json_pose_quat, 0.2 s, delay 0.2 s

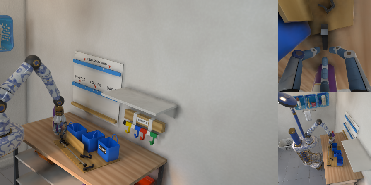R 494 -26 831, 9 2 -100, -56 83 -4, 28, tips 0 -22 146, 19 11 147, -19 11 147. Base. Camera -629 -1523 1759, 77 57 -30, 62 -78 11
{"arm": {"position": [0.494, -0.026, 0.831], "rotation": [0.046, -0.294, 0.955, -0.005], "gripper": 0.028, "thumb": [0.000, -0.022, 0.146], "index": [0.019, 0.011, 0.147], "middle": [-0.019, 0.011, 0.147]}, "base": [0.000, 0.000, 0.000]}

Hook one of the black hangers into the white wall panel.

{"arm": {"position": [0.494, -0.026, 0.815], "rotation": [0.046, -0.294, 0.955, -0.004]}}
